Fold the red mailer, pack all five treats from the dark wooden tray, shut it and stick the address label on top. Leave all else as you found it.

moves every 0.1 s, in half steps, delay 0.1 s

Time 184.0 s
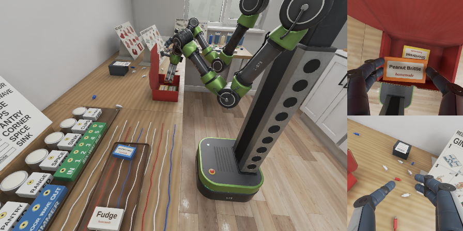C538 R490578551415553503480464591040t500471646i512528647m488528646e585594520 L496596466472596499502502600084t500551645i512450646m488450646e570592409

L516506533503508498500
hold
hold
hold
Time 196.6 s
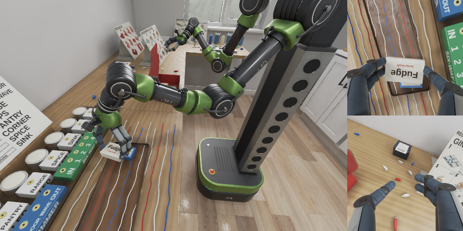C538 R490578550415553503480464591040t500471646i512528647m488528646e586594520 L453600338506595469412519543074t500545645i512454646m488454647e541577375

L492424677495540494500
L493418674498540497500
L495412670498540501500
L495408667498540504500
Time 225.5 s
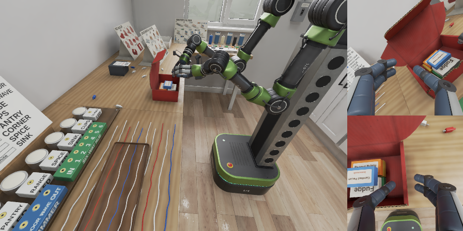C538 R504605501450586504507500600039t500471645i512527646m488527646e612592517 L505582441410530532544560567034t500526644i512474646m488474646e623597408

R429434594498426520500 L396520378542516459500m500499500
R416446597495420535500 L370524414540522453500i500499500
R419454587489430550500 L361518463535528451500
R424456575483442559500 L364508506530532451500
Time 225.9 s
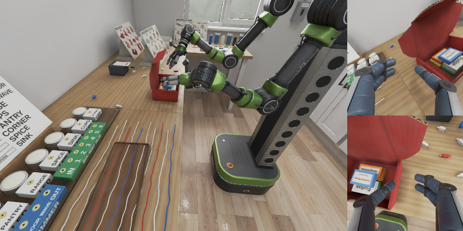C538 R493593513444581483471500596040t500471645i512528646m488528646e595583527 L489586420423541549562529573039t500529645i512472647m488472647e596588397

R435462567477444561500 L395500525522526460500
R443470560475440558500 L436496525513518474500
R459480535477448549500 L474496528
R476486499484464531500 L497498541
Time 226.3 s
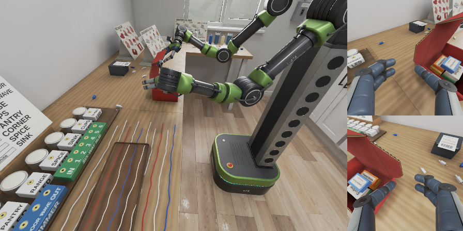C538 R483588521432561459447497584040t500471645i512528646m488528646e590578534 L474587422439547563574507567040t500529645i512472647m488472647e578576394

R490492462 L506498556
R497496441 L510498564
R499498432500498503500 L511498565
R500498429 L511500568
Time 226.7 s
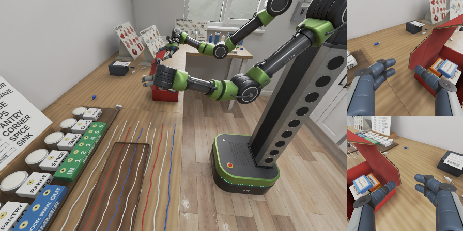C538 R479587518433549444434495575040t500471645i512528646m488528646e587575535 L473587431440548564575505566040t500529645i512472647m488472647e578576398

R500498442 L509498557
hold
hold
R502498493
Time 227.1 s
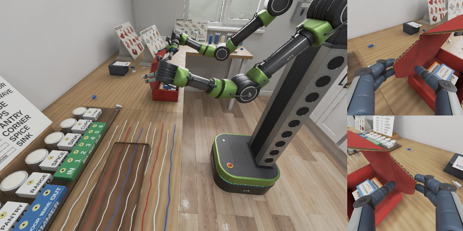C538 R479587510432548444434495575040t500471645i512528646m488528646e587577532 L474587439440548564575506566040t500529645i512472647m488472647e579577400

hold
hold
Lt500499500i500501500m500501500
Rt500505500i500496500m500496500 Lt500495500i500506500m500505500
L503498500
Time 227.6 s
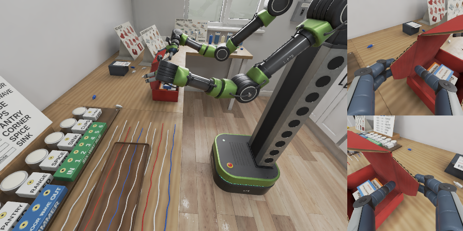C538 R479587509432548444434495575040t500471645i512528646m488528646e587577532 L474587439440548564575506566040t500529645i512472647m488472647e579578401

Rt500505500i500496500m500496500 Lt500495500i500506500m500505500
Rt500505500i500496500m500496500 Lt500495500i500506500m500505500
Rt500505500i500496500m500496500 Lt500495500i500506500m500505500
Rt500505500i500496500m500496500 Lt500495500i500506500m500500499
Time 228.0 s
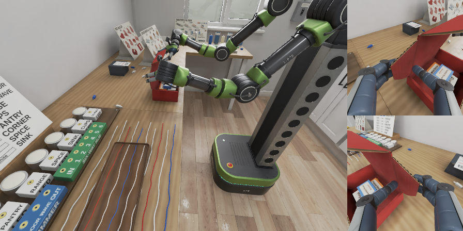C538 R479587509432548444434495575028t500478645i512523646m488523646e587577532 L474587439440548564575506566027t500522645i512479647m488477647e579578401

Rt500505500i500496500m500496500 Lt500495500i500506500m500499500
Rt500505500i500496500m500496500 Lt500495500i500506500
Rt500505500i500496500m500496500 Lt500495500i500506500
Rt500505500i500496500m500496500 Lt500495500i500506500
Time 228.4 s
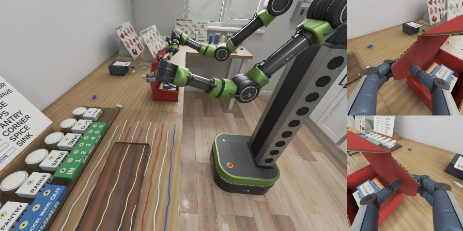C538 R479587509432548444434495575020t500483645i512519646m488520646e587577532 L474587439440548564575505566019t500517645i512485647m488477647e579578401

Rt500505500i500496500m500501500 Lt500495500i500506500
Rt500505500i500496500 Lt500495500i500506500
Rt500502500i500496500 Lt500495500i500501499
Rt500499500i500496500 Lt500495500
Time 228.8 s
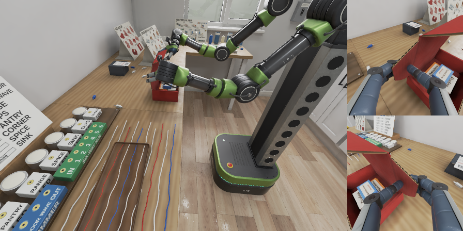C538 R479587509432548444434495575012t500488646i512515646m488519647e587577532 L474587439440548564575505566010t500511645i512491647m488477647e579578401

Ri500496500 Lt500498499i500504498m500502499
Ri500496500 Lt500495497i500508497m500505498
Ri500496500 Lt500492496i500512496m500508498
Ri500496500 Lt500491495m500508498
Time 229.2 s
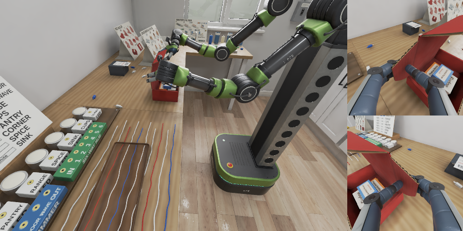C538 R479587509432548444434495575010t500487646i512509646m488520646e587577532 L475587439441548564575505566005t500508645i512492647m488481645e579578401

Ri500495500
Rt500501500i500499500 Lt500491496i500510496m500504499
Rt500505498i500498499m500497499
Rt500508496i500496497m500494498
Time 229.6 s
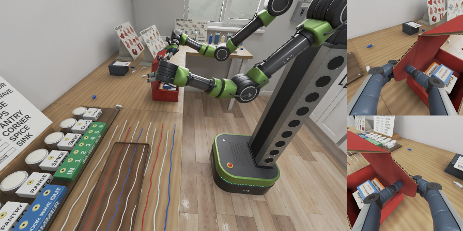C538 R479587509432548444434495575009t500488645i512508647m488520646e587577532 L475587439441548565575505565003t500508644i512493647m488482645e579578401

Rt500506498i500497498m500496499
Ri500496498m500497499
Rt500504499i500495498m500497499
Ri500494498m500496499
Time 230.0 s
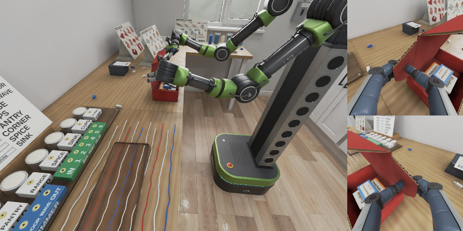C538 R479587509433548444434495575004t500491644i512507646m488517646e587577532 L475587439441548565575505565003t500507644i512493647m488483645e579578401

Rt500505498
hold
Rm500496499 L502498499500498497500
R503498500500502497500t500506498i500494497 L500498500
R502498499501502494500 L500498500501500494500
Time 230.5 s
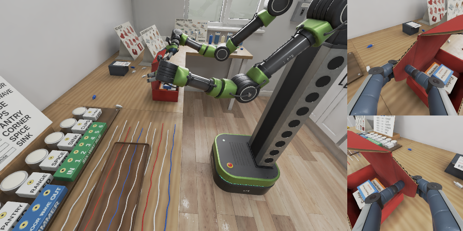C538 R479587509433548444434495575004t500491644i512507646m488516646e587577532 L474587439441548564575505566003t500507644i512493647m488483645e579577401

R502498499499502493500i500493497m500496499 L499498498499500493500
hold
Rt500506497m500495498
Rt500507497
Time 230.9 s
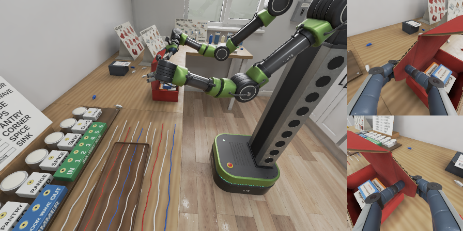C538 R479587509434550445435497576003t500491644i512507646m488516646e587576532 L474587439442550564576503566002t500507644i512493647m488483645e577576401

hold
Ri500492497
Rm500495499
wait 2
R513500494500512500500 L517500502501488502500
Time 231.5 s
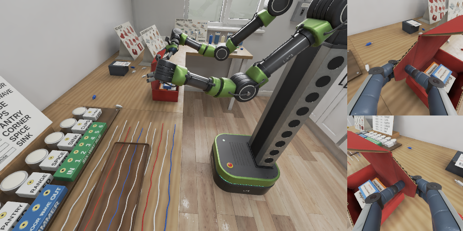C538 R479587509434551445435497576002t500491644i512506646m488515646e587576532 L474587439443551564576502566002t500507644i512493647m488483645e577576401

R527500489500524503500 L529500505500478503500
R536502484498536504500t500507497m500494498 L540502509501466504500
R539502479498542507500 L544502514502460506500t500493497m500505498
R534502475498544507500 L542502518503458508500
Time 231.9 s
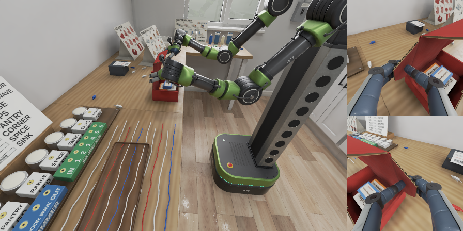C538 R483587508426550455446497584002t500492644i512506646m488516646e596583529 L478587440433550556566503575002t500506644i512493647m488481646e587583402

R530502474496544508500 L537502521505456509500
R526502472496544508500t500504499i500491496m500492497 L534502527506456508500t500496499i500511496m500507498
R525502470496544508500 L531502529506456508500
R521500468496544508500 L527502534506456508500
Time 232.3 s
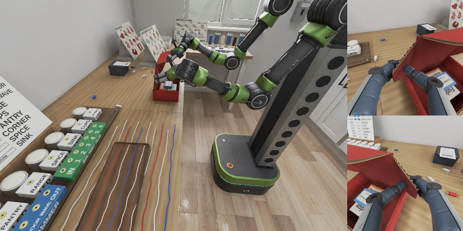C538 R486588505416546473468496595000t500495643i512507647m488516646e608590523 L482588442421546540546504589000t500504643i512492648m488482645e600590406

R517500466496542508500i500489495 L523502535505456506500i500514494
R511500466495542507500i500488494 L519502536507454505500t500498499i500515493
R508500465494542505500i500487494m500496499 L514500537505456503500i500514494m500502499
R502498460495538504500m500498499 L508500542505462503500i500513495
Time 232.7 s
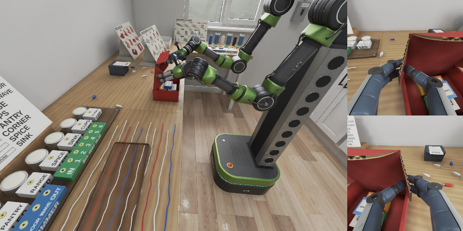C538 R488588502411544489487497599000t500494643i512509647m488512644e615593520 L485588446413543523527502596000t500505644i512490648m488486644e608593409

R498498458497530502500i500487495 L503498546504472502500i500513494m500499500
R495498465497520502500i500489495 L501498537504482502500t500498499i500514494m500500501
Rt500502499m500499500
Ri500486494 L502500516i500517493
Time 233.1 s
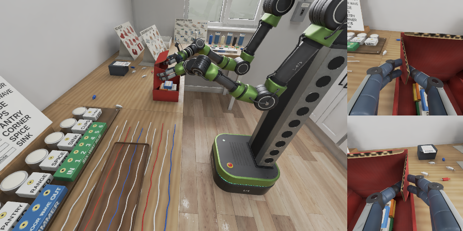C538 R487588497409542504504500600001t500493644i512512648m488511644e619594516 L485588451410542509510500599003t500506644i512487649m488486645e613595412

L503500510
hold
hold
R511506494502496509500t500503499 L514504504501500507500
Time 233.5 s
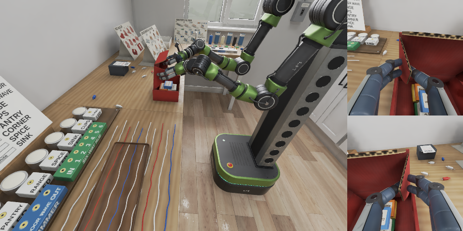C538 R487588497409542504505500600001t500493644i512512648m488510644e620594516 L485588451409542509510500600003t500507645i512487649m488487645e613595412

R521510494503496520500 L524510501500500516500
R529516495502496529500 L531516501501500524500
R530520496503496533500t500503499 L534518498501500530500i500518492
R529522498503496533500i500484493 L534522498502500532500i500520491
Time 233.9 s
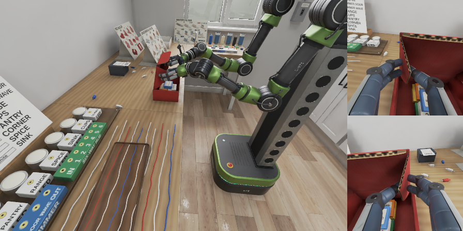C538 R490589497406533504504500600001t500492644i512512648m488510644e624595516 L487589451406534508509500600003t500507645i512487649m488487645e617596411

R527524499504498530500i500482492 L532524498502502532500t500497499i500518493
R527526499503498526500 L532526498500502528500i500518492
R528526500502500522500i500483493 L529528498500502526500i500519492
R526528500503500520500i500484493 L529530498500500523500
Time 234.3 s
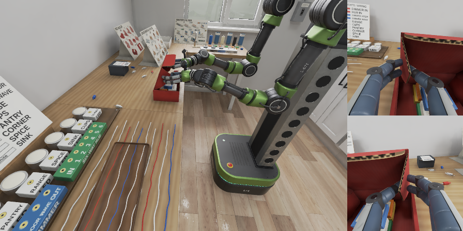C538 R494592497402518503503499600001t500492645i512511647m488510644e633597516 L491592450402519508509501600003t500507645i512488648m488487645e626597409

R524530501502500519500 L526532497499500521500t500496498
R523532500505498519500i500484493 L526534497498502520500i500518492
R521532501504496518500 L523534497496504518500
R516524500504498512500 L516526498
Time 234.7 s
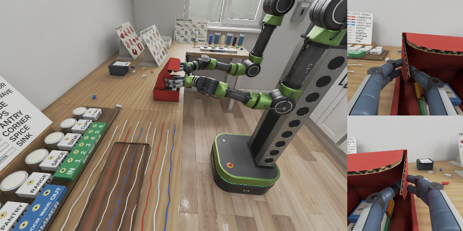C538 R498596497400507503503498600001t500492645i512510647m488510644e640598517 L495597449401507508509502600002t500508645i512490648m488487645e633598408

R507514499503498508500i500485494 L510516500499502508500t500495498
hold
R500504497
Ri500486494
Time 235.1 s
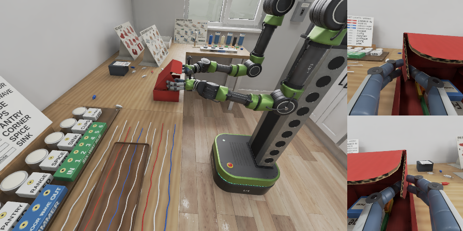C538 R498598498400503503502497600001t500492645i512509646m488510644e641598517 L496598448400503509509503600002t500508645i512490648m488487645e635598407

hold
L502502503t500496499i500512495
Lt500499500i500504499
Lt500501500i500499500m500499500
Lt500502500i500498500m500498500
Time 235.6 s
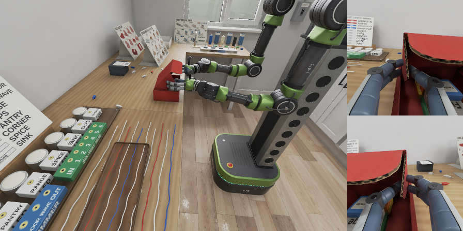C538 R499598498400503502502496600001t500492645i512509646m488510644e641598517 L496598448400503509509503600003t500508645i512489648m488487645e635598407

Lt500504499i500497499m500496500
Lt500505500i500497499m500495500
Lt500514500i500488498m500486501
Lt500517501i500484498m500483502
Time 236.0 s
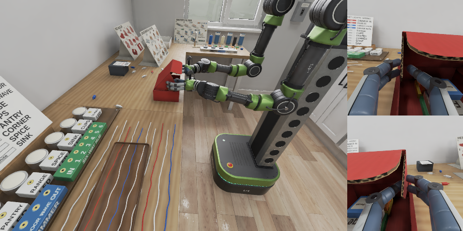C538 R498598498400503502502496600001t500492645i512509646m488510644e641598517 L496599449400503509509503600016t500514645i512481648m488481645e635598407

Rt500505498i500485493m500499500 Lt500515500i500484497m500485501
Ri500486494 Li500489498m500493501
Li500499500m500499500
Lt500501500i500504501m500504500
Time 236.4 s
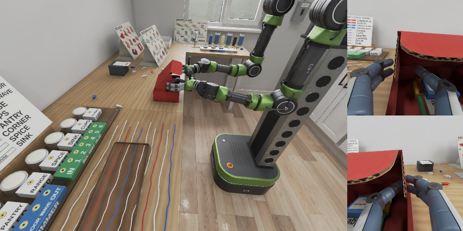C538 R498598498400503502502496600000t500492645i512507646m488510644e641598517 L496599449400503509509503600044t500528645i512467645m488468646e635598407

hold
hold
Lm500502500
hold
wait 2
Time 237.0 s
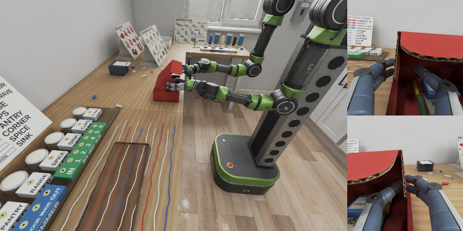C538 R498598498400503502502496600000t500492645i512507646m488509644e641598517 L496599449400503509509503600040t500529645i512472646m488472646e635598407

L509498498
L543498496
L583500495
L617500494
L632498495494502499500
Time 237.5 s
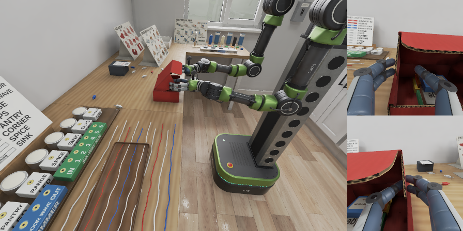C538 R498598498400503502502496600000t500492645i512507646m488509644e641598517 L505599448400503509509503600040t500529645i512472646m488472646e643597405

L620498507470504498500
L600498520442508498500
R502500499 L573496531419512498500
L552496533406514498500
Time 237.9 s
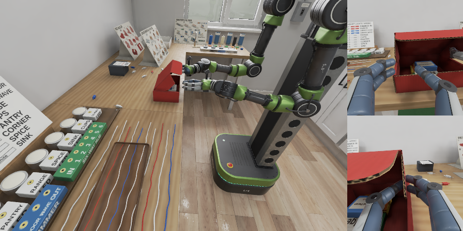C538 R498598498400503502502496600000t500492645i512507646m488509644e641598517 L521599450401506511512520597040t500529645i512472646m488472646e655596401

L537494534402512496500
L527488534399512496500
L521474539397510495500
L514460543397510495500
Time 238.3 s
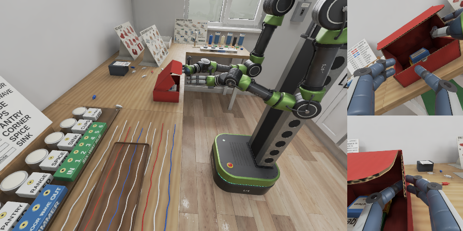C538 R498598498400503502502496600000t500492645i512507646m488509644e641598517 L527598457402515514520564574040t500529645i512472646m488472646e655596398

L509442549397510495500
L501430553399510496500
L484424554407510495500
L461428551418508496500
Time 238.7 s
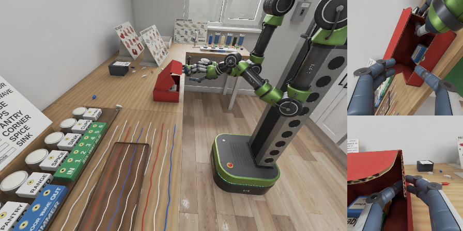C538 R498598498400503502502496600000t500492645i512507646m488509644e641598517 L527589465403524509525594523040t500529645i512472646m488472646e637598407

L429452539443504496500
L406482526468502498500
L416510513
L441526503
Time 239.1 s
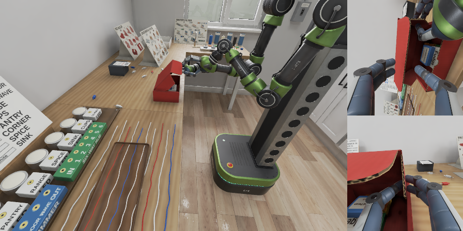C538 R498598498400503502502497600000t500492645i512507646m488509644e641598517 L517584470404527505527596500040t500529645i512472646m488472646e624596418

L472524500
hold
hold
hold
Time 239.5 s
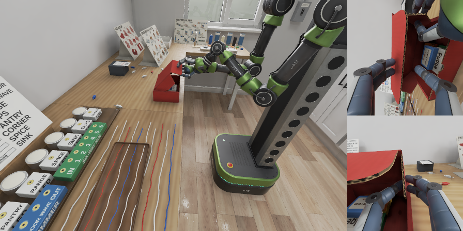C538 R498598498400503502502496600000t500492645i512507646m488509644e641598517 L512587470404527505527596499040t500529645i512472646m488472646e620595420

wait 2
Rt500503499i500493497
Rt500499500i500499500
Rt500498500i500501500m500502500
Rt500497500i500503500m500503500
Rt500496500i500504499m500505500
Rt500491500i500511499m500510501
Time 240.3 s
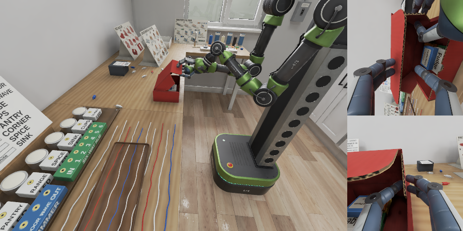C538 R498598497400504502502496600004t500489645i512510647m488511644e641598517 L512588470404527505527596499040t500529645i512472647m488472646e620595420

Rt500483500i500518500m500519502
Rt500477500i500524500m500526502
Rt500473501i500527501m500530502 L502500499
Rt500479500i500521500m500521501
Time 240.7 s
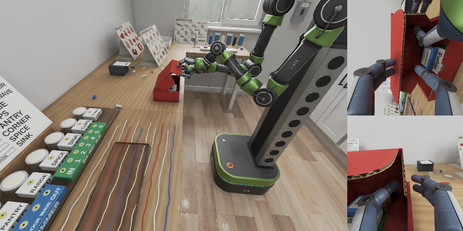C538 R498598497400504502502496600043t500470645i512529646m488531646e641598517 L512587470404527505527596499040t500529645i512471647m488472647e620595420

Rm500510500
Rm500501500
Rm500499500 Li500501500m500501500
hold
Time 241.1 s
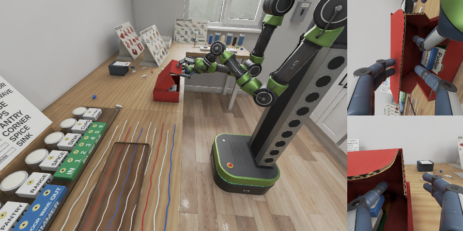C538 R498598497400503502502496600074t500454645i512545646m488546647e641598517 L512588470404527505527596499040t500529645i512471647m488472647e620595420

hold
hold
R519498498
R547496495 Lm500502500
R577496500
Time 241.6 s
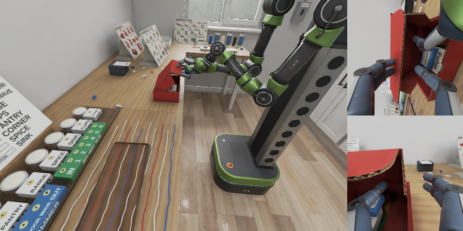C538 R499598497400503502502496600075t500453645i512545646m488546647e641598517 L512588470404527505527596499040t500529645i512471647m488471647e620595420

R593496508 Li500502500
R589498529
R571500554 Li500501500
R538500570519498508500
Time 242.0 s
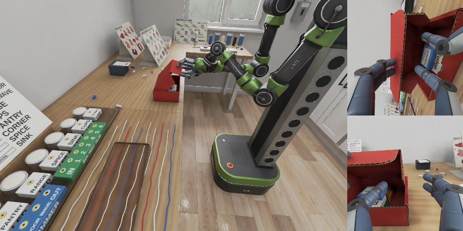C538 R512598500400504502502496600075t500453645i512545646m488546647e653597517 L512588470404527505527596499040t500529645i512472647m488472647e620595420

R503500572550496521500 Li500499500
R475500566582492532500
R458498559602488539500
R450498555611484540500
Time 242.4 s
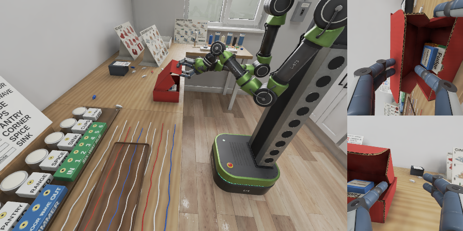C538 R512598511401490498501464593075t500453645i512545646m488546647e653597516 L512588470404527505527596499040t500529645i512472647m488472647e620595420

R444498552615480539500
R438500544614472537500
R434502532613466536500 Lm500501500
R430504518610458533500
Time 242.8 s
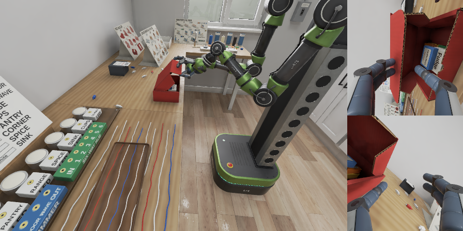C538 R504597517405478479504423563075t500453645i512545646m488546647e643598517 L512588470404527505527596499040t500529645i512471647m488472647e620595420

R427506502609450528500 Li500501500
R429508490607442525500 Lm500501500
R428508480604434525500
R430508476600428520500
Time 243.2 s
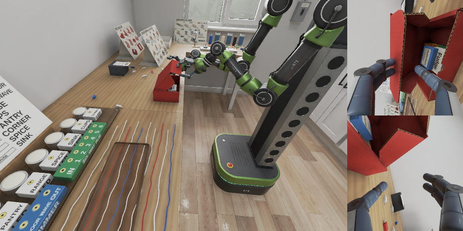C538 R492599516422488439510401507075t500453645i512545646m488546647e619594525 L512588470404527505527596499040t500529645i512472647m488472647e620595420

R429506472595420517500
R428506470589414509500 Lm500501499
R427506469581406499500
R440502453565418492500
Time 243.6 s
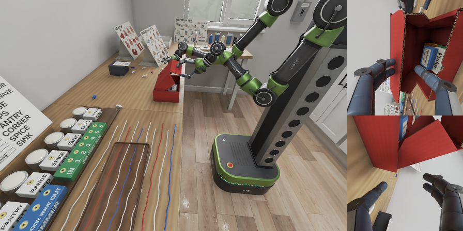C538 R482601512449515415522407471075t500453645i512545646m488546647e601586530 L512588470404527505527596499040t500529645i512472647m488472647e620595420

R460496427544444491500
R481496402523470494500
R492496384
R502496396
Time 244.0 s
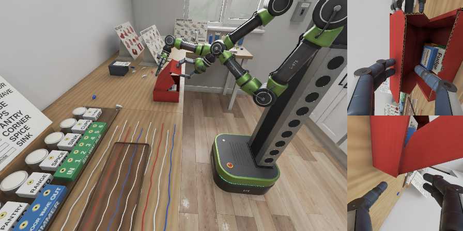C538 R476602502478537410530414458075t500453645i512545646m488545647e580571530 L512588470404527505527596499040t500529645i512472647m488472646e621595420

R512498429502498503500
R517498464
R514498486501500504500 Lm500500501
hold
